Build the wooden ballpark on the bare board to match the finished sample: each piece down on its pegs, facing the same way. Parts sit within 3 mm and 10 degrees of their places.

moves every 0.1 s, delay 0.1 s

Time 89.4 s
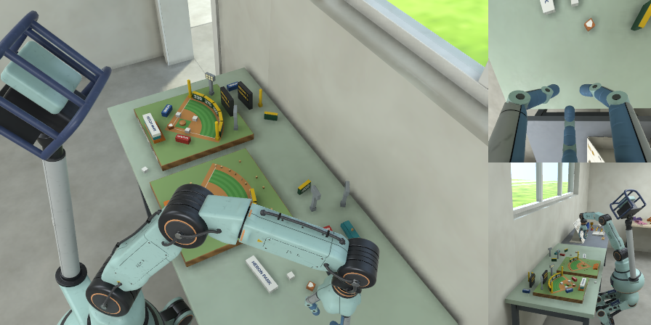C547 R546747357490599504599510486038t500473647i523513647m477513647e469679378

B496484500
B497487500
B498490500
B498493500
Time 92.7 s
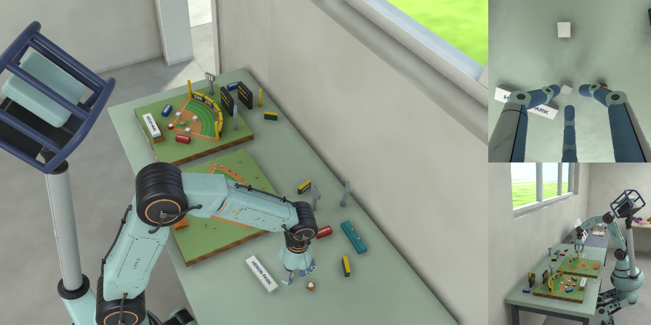C547 R529776401501600500553499415035t500474647i522513647m478512647e454671389

R499512502t500503499i496498498m505498498
R500507500t500503500i497499500m503499500
Rt500502499i497498499m503498499
Rt500499501i501501501m499501501
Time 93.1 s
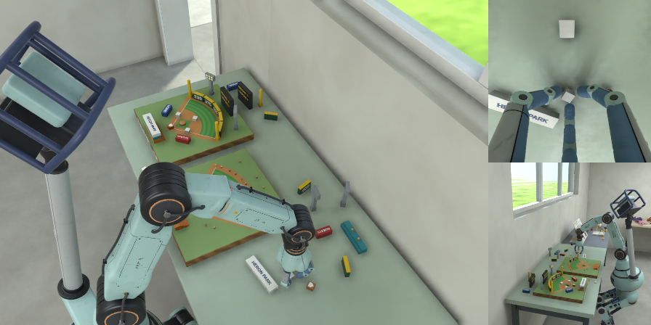C547 R529780401501600499553499415028t500478646i519511646m481511646e455671389

R500500500t500503499i497498499m504498499
Rt500503501i497498501m503498501
Rt500504500
Rt500504501i497498501m503498501
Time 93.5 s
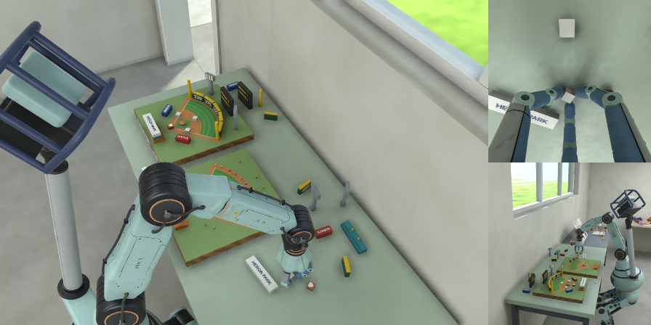C547 R529780401501600499553499415021t500481646i516509647m485509647e455671389

Rt500505500i495497500m505497500
Rt500501500i497498500m503498500
Rt500503498i495497497m505497497
Rt500505497i492496495m508495495
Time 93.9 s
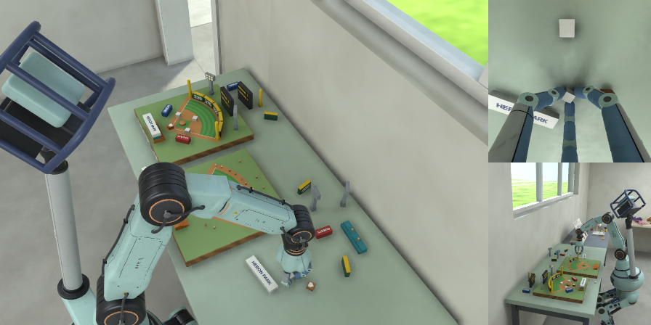C547 R529780401501600499553499415018t500483647i514508647m486508647e455671389

Rt500506497m508496495
hold
hold
R500496500m507497497
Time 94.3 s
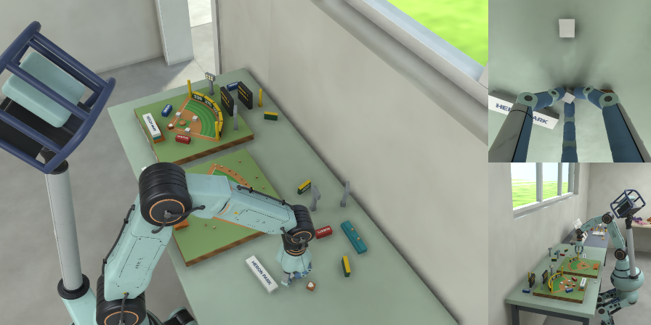C547 R529780401501600499553499415017t500483646i514508646m486508646e455671389

R500490500
R499477501
R496465503500499500500
R487456511500495500500
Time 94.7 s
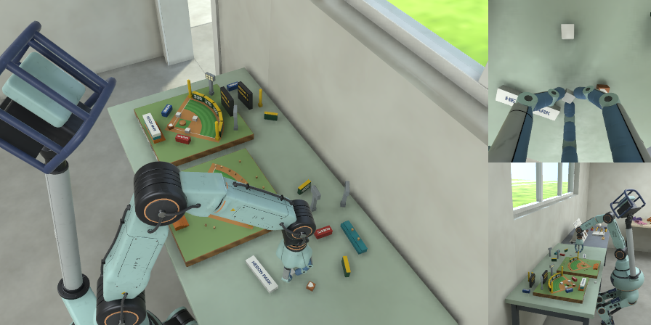C547 R528771402501600500553499415017t500483646i514508646m486508647e451669388

R477452521500492500500
R465456533500488500500
R456467541500484500500
R450480546499482500500
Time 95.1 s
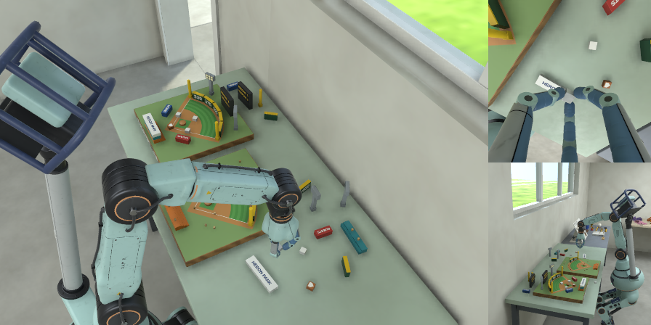C547 R511751417503600499570498429017t500483646i514508646m486508647e435664385

R449492547499482501500
R449498547500481501500
R447500548500481501500
R448501547500482501500
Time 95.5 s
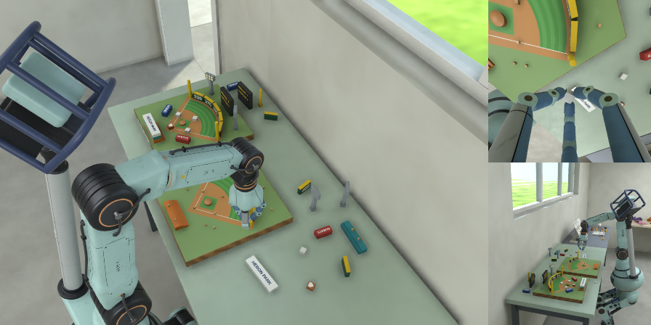C547 R489750437503600498587496450017t500483646i514508646m486508647e428663380

R452504545500483501500
R460510537500486501500
R470518527500489501500
R483527515501494501500
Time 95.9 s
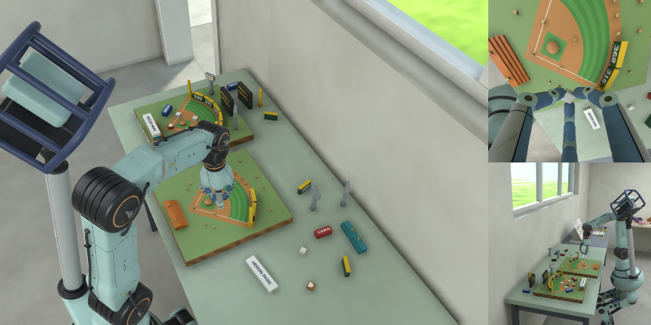C547 R474756451504600498595496468017t500483646i514508646m486508647e431663381

R492532507501497501500
R498531502
R499526500
R500517500
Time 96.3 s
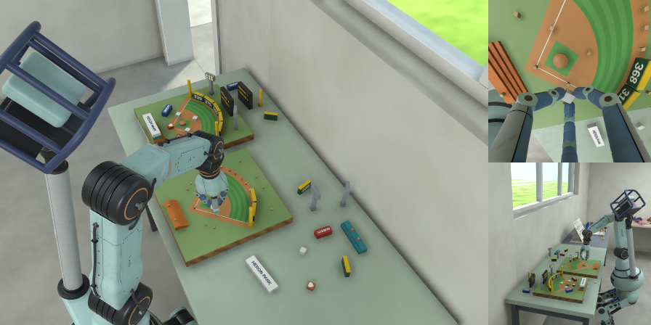C547 R473767452503600498595497469017t500483646i514508646m486508647e434664385

R500508500
R500503500
hold
hold
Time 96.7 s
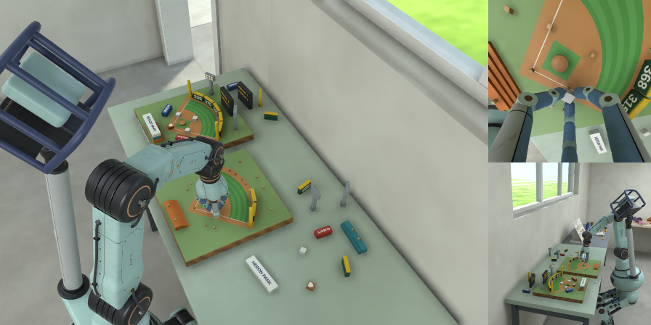C547 R473769452503600499595497469017t500483646i514508646m486508647e435664386

R500502500
R500504500501500499500
R500505500
R500504500501499500500
R500504501
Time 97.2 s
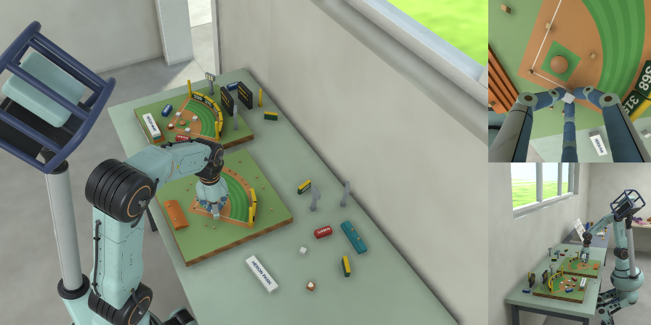C547 R473771452504600500595496469017t500483646i514508646m486508647e435664386

R500504500501500500500
R500503500
R500502500
R500503500
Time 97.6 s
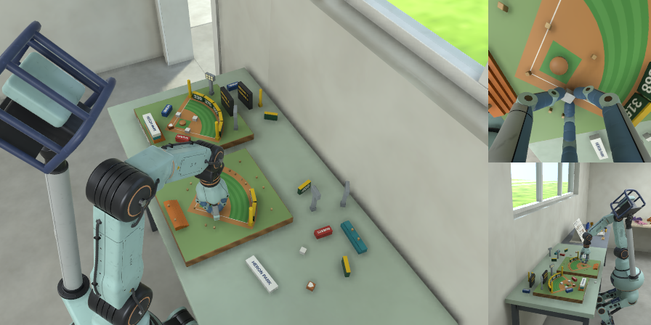C547 R473772452504600501595497469017t500483646i514508646m486508647e435665387

R500504500
R500504500
R500503500
hold
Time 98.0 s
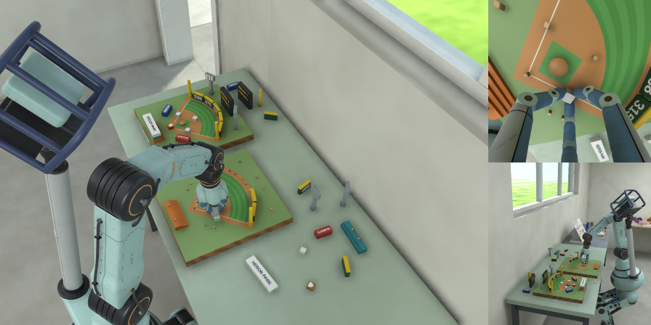C547 R473773452504600501595497469017t500483646i514508646m486508647e435665387

hold
Rt500502499i496498498m504498498
Rt500499500i499500500m501500500
Rt500498500i502501500m498501500
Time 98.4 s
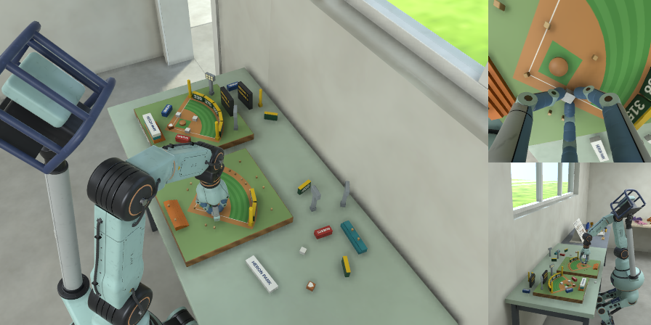C547 R473773452503600501595497469018t500483646i515508647m486508646e435665387

Rt500496500i503502500m496502500
Rt500492501i507504500m492505501
R499501500t500490501i507504500m491505501
Rt500490502i507504500m491505501
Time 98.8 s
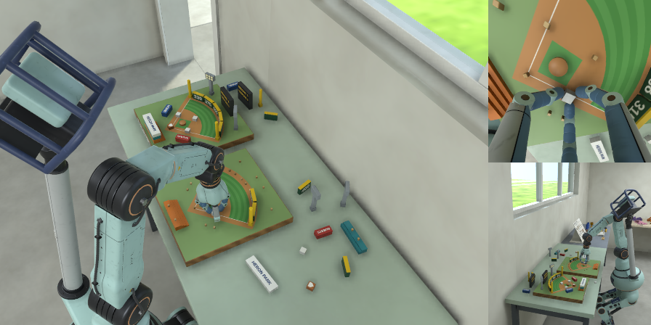C547 R473773452504600501595497469028t500479645i520511646m482510646e435665387

Rt500491502i503502500m493504501
Ri500500501m495503501
Rt500498501i498499500m501500500
Rt500504499i493496497m507496498
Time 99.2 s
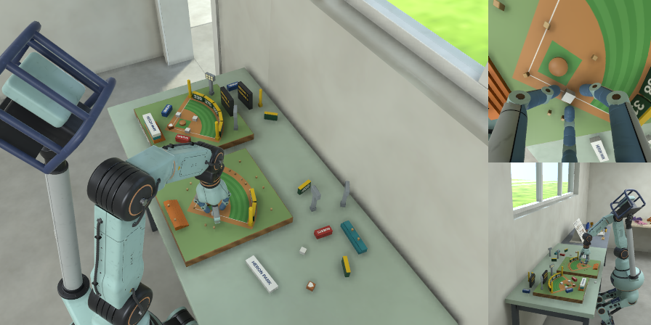C547 R473773452503600501595497469036t500475646i522513647m477513646e435665387

Rt500505499m508496498
hold
R501499499t500504499i497499499m504498499
R501495499t500497502i505503503m495503502
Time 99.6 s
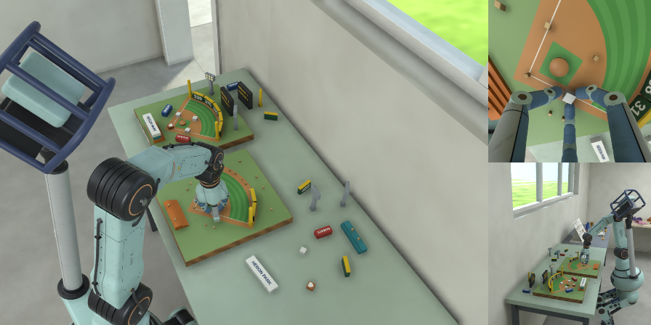C547 R473773452503600501595497469023t500479645i516509644m484509644e435665387

R503485499500498500500t500495502i506504503m494504502
R508471497500495500500
R519460492499489500500
R532455486499481500500
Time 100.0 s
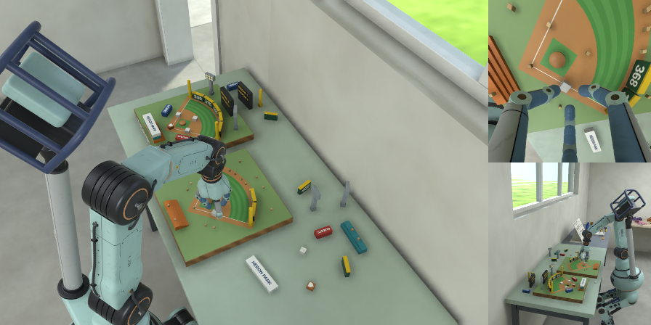C547 R478759450503600501598497482035t500474647i522513647m479513646e433664383

R544461481499474501500
R551473477499470501500
R556485475498467500500
R556495475498466499500
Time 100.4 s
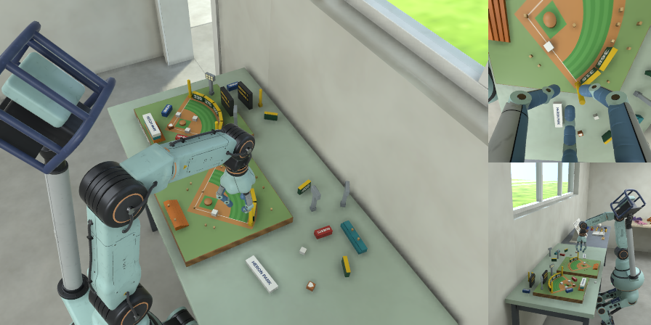C547 R498749441502600501598498521035t500474647i522513647m478513646e434664385

R557500475499466500500
R557501475499467500500
R557504475499467499500
R555509475499467499500
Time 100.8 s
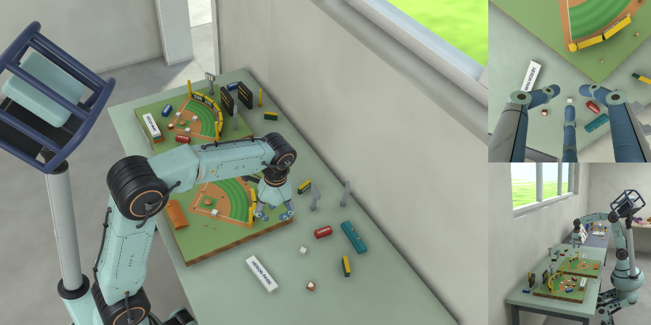C547 R522749430501600501576499565035t500474647i522513647m478513646e446668391

R549517478499471499500
R538527483499477500500
R525535489499485500500
R512539495499493499500
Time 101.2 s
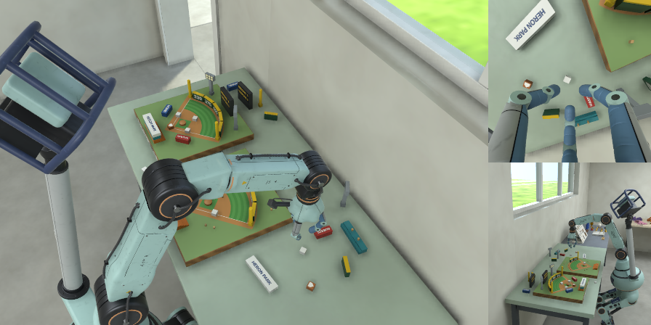C547 R539761422500600500548500588035t500474647i522513647m478513646e460675394

R504538498499497499500
R501531500500499499500
R500522500
R499512500
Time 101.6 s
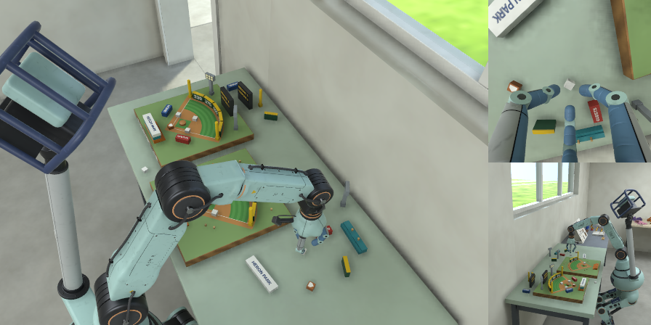C547 R540772422501600500547500588035t500474647i522513647m478513646e464677396

R499505500
hold
hold
hold
R500502501
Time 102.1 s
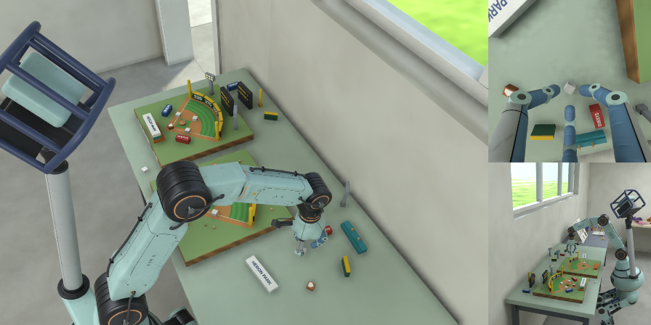C547 R540774422501600500547500588035t500474647i522513647m478513646e464677396

R499506501
R499512501500500501500
R499515501t500504500i497498500m503498500
R500512501t500504499i496497499m503497499
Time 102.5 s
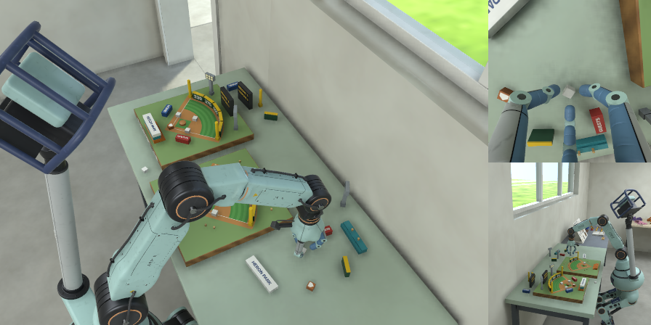C547 R539778423500600500547500588034t500475647i522513647m479513646e466678397

R500508501t500503500i497498500m502498500
R500504500t500503499i496498499m503498499
Rt500499500i501500500m499501500
Rt500503499i496498499m503498499
Rt500505499i494496498m506497498
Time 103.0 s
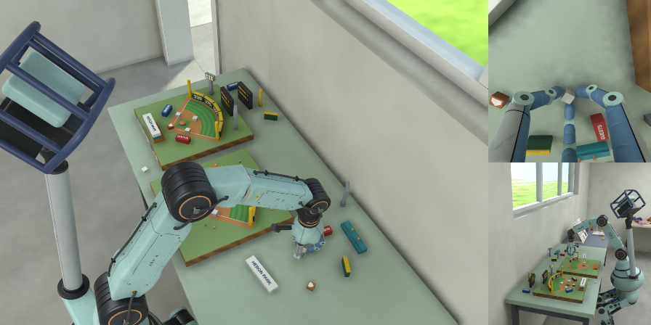C547 R539780423500600500547500588026t500479646i518510646m481511646e466679397

hold
Rt500504499i496498498
Ri496498499m504498499
Rt500503499
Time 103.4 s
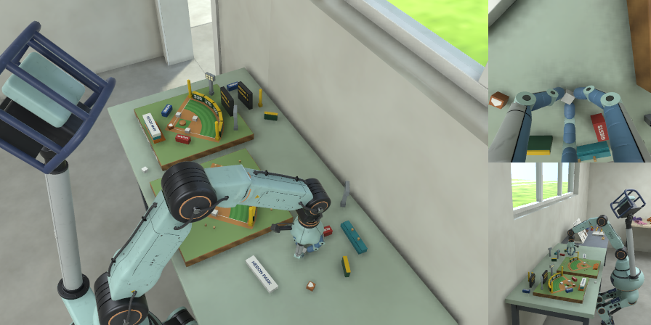C547 R539780423500600500547500588018t500483645i514508645m485509645e466679397

hold
Ri496498498
R500496500
R500490500
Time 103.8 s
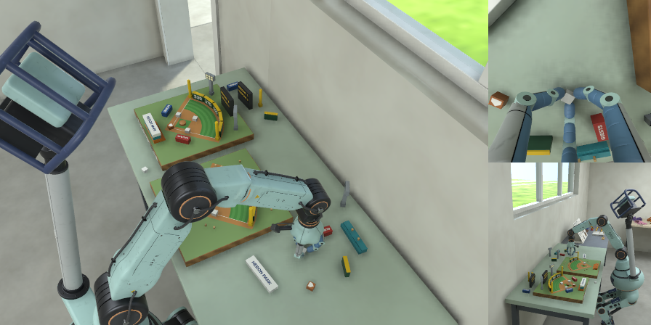C547 R539779423500600500547500588018t500483645i514508645m485509645e466679397

R499477501
R496464503
R486455511500499500500
R475453520500498500500
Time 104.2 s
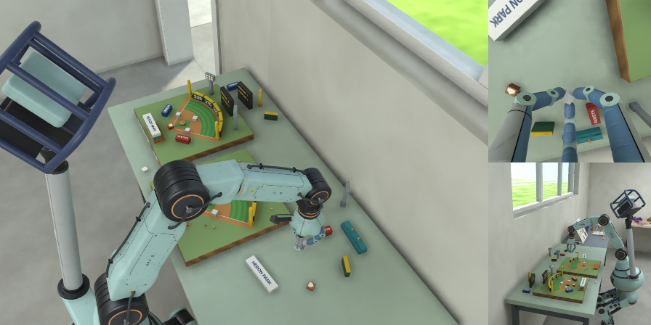C547 R535763426500600500546500589018t500483645i514508645m485509645e460675395

R462455530500497501500
R452461537500496501500m504497498
R446474542500495501500
R443487544500495501500
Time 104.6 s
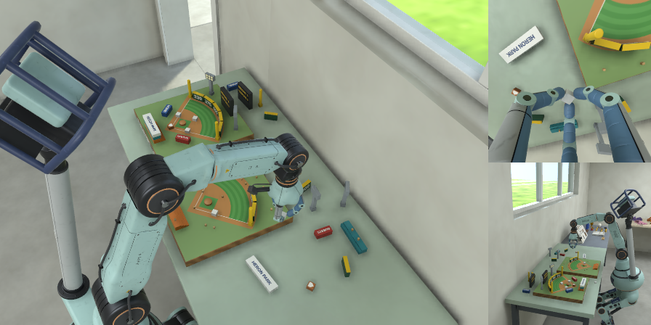C547 R517749440500600500541500591018t500483646i514508645m485508645e447669393

R442496544500496501500m505498498
R443500544500496501500
R444503544500495502500
R447508541500495502500
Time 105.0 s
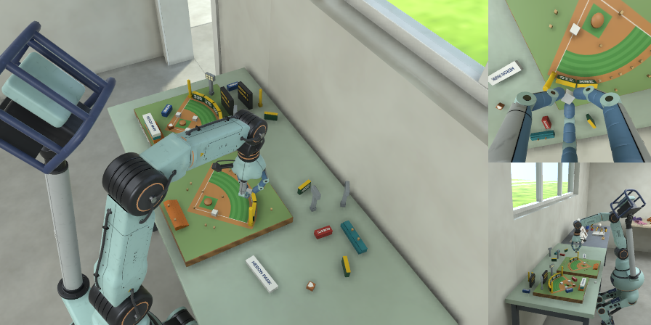C547 R490749460500600499534501594018t500483646i514508645m485508645e440667393

R456516534501496501500
R468524525501498501500
R482532514
R492536506500499501500
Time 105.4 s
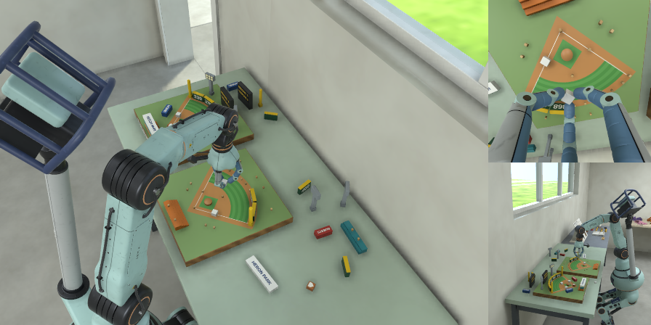C547 R479758469499600499532501595018t500483646i514508645m485508645e441668397

R498534502
R500527500
R500517500
R500508500
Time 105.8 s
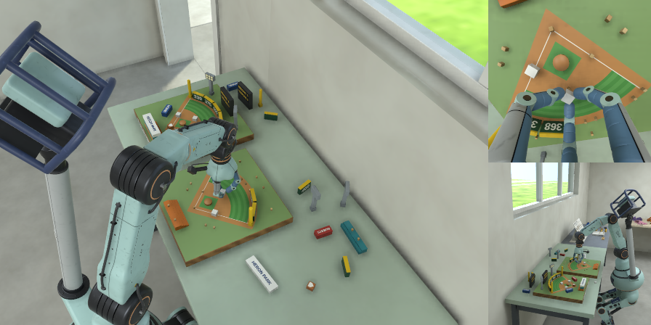C547 R478770470499600499531501595018t500483646i514508645m485508645e443670401

hold
R500501500
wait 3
R499500500
R499501500500499500500
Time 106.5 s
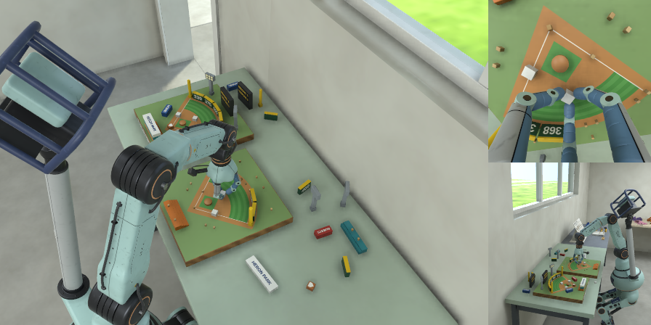C547 R478770470499600499531501595018t500483646i514508645m485508645e443670401

R499501500
R499501500500499499500
R499501500
R500502500500499500500
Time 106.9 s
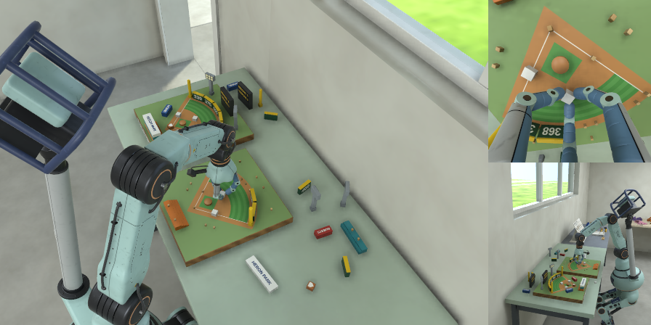C547 R478771470500600499529501596018t500483646i514508645m485508645e442670401

R501503500
R500503500
R500503500
R500503500
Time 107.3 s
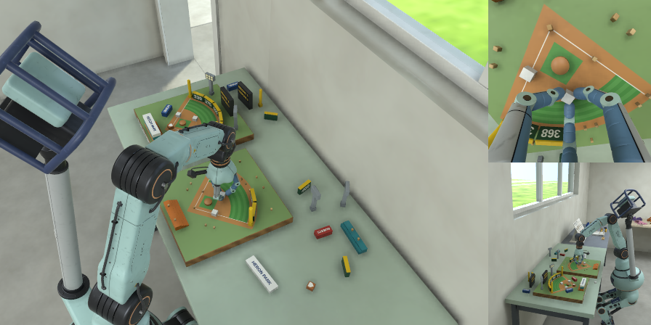C547 R478772470499600499529501596018t500483646i514508645m485508645e443670402

R500503500
R500503500i497499499
hold
hold
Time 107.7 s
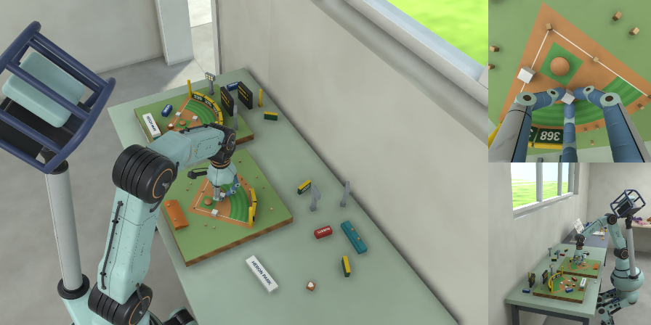C547 R478773470499600499529501596018t500483646i514508645m485508645e443670402

hold
Rt500501499i498499499m502499499
Rt500499500i499500500m500499500
Rt500498500i502501500m498501500
Rt500496500i504502500m496502500
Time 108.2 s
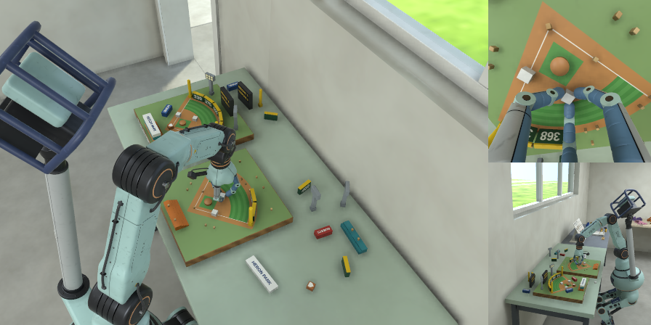C547 R478773470499600499529501596020t500481646i515508646m484509645e443670402

hold
Rt500497500i504502500m497502500
Rt500498501i504502501m498502501
Rt500498501i503502501m498502501
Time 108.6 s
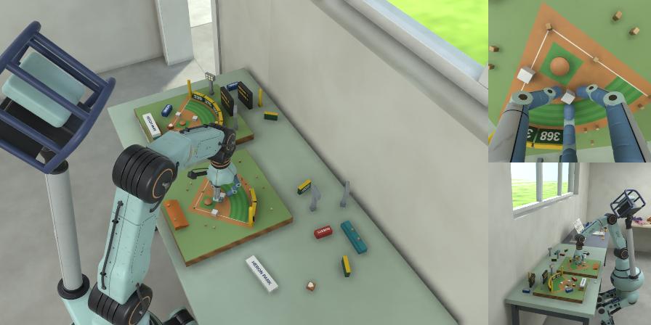C547 R478773470499600499529501596030t500477646i520511646m480511646e443670402

Rt500498501
hold
R500500500
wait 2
R500495500
R499489500t500499500i502501500m498501500
R494481503500501500500
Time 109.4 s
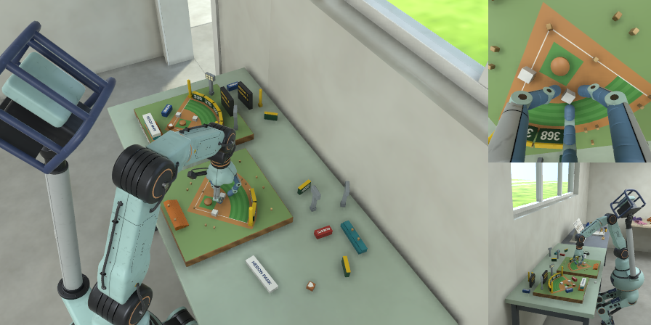C547 R478772470499600499529501596032t500476647i521512646m479512646e443670401

R488476507500503500500t500499500
R476482514500506500500
R463491521500508500500
R453498527500510500500
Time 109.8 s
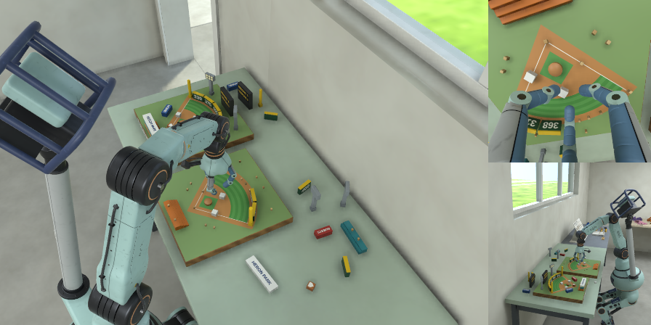C547 R467764476500600499537501593035t500475647i522513646m478513646e440669401

R448499530501511500500
R446500530501512500500
R445501530500512500500
R444500531500512500500
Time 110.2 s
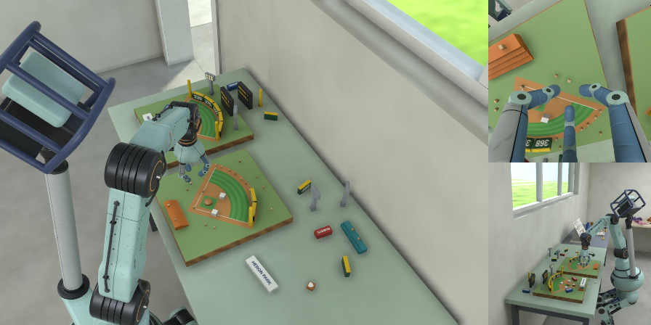C547 R447763487500600499550500586035t500475647i522513646m478513646e436671408

R444500530501512501500
R443500529501512501500
R447501526501511500500
R456501521501509500500
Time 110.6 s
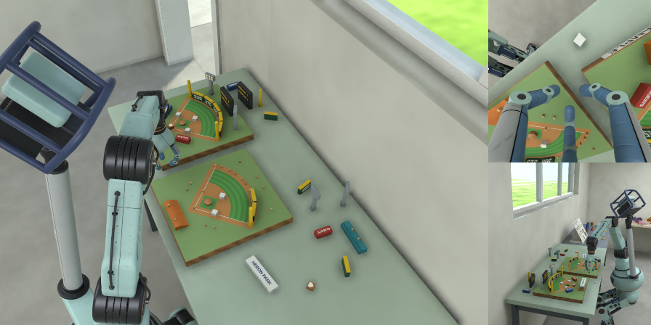C547 R420763501501600500566499575035t500475647i522513646m478513646e429675419

R466502516501507501500
R479508509501504501500
R490515502
R495520499
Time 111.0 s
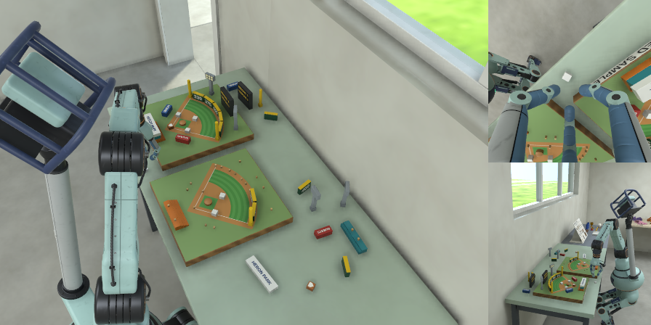C547 R410766505501600500571499570035t500475647i522513646m478513646e426678424

R497522498
R498516499
R498509499
R499504499
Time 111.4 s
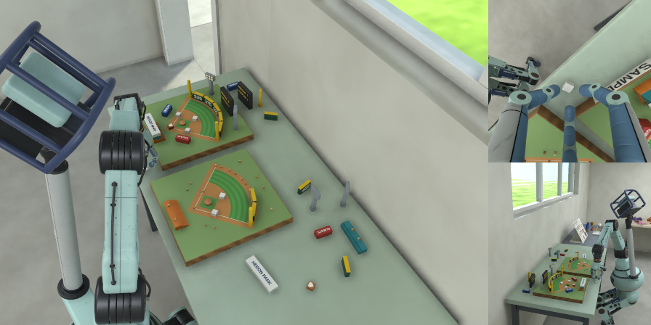C547 R409773505501600500571499570035t500475647i522513646m478513646e425679426

hold
hold
hold
R500502500499501501500
R500505501
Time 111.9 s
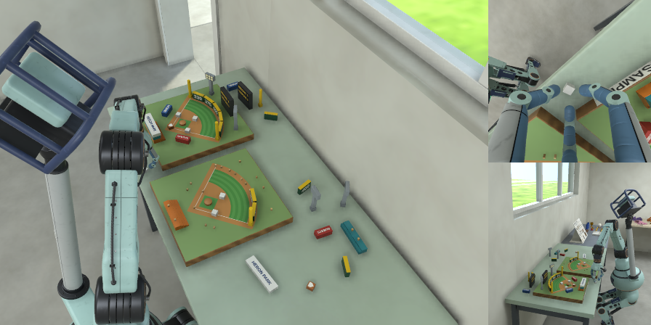C547 R409775505500600500572500570035t500475647i522513646m478513646e425679426

R501511501
R501514500t500504500i497498500m503498500
R500512500
R500508500500500501500t500502500i499499500m501500500
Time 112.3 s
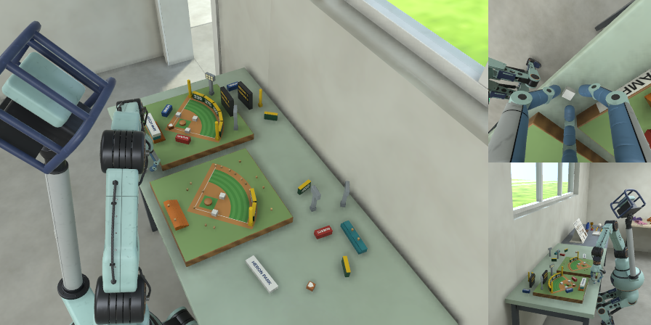C547 R409779505500600500572500570031t500477647i520512646m480512646e425680428

R500504500t500505498i494497498m505497498
Rt500502500i498499500m501499500
Rt500504498i495497498m505497498
Rt500503501i498499501m502499501
